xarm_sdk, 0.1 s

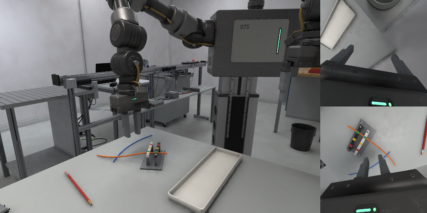R 452 -471 890, 5 5 -100, 72 -69 0, 27. L 527 -15 1022, 0 0 -100, 0 100 0, 110. Camera 1042 -341 1135, -96 -7 -26, -7 100 0
right.set_servo_cartesian([451.9, -470.9, 889.8, 179.9, -4.0, 46.1])
right.set_gripper_position(212)
left.set_servo_cartesian([526.8, -15.3, 1022.3, 180.0, -0.1, -180.0])
left.set_gripper_position(850)

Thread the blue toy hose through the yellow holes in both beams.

right.set_servo_cartesian([429.5, -496.8, 882.9, 180.0, -2.4, 20.6])
right.set_gripper_position(235)
left.set_servo_cartesian([527.1, -14.8, 1022.2, 180.0, 0.0, -179.9])
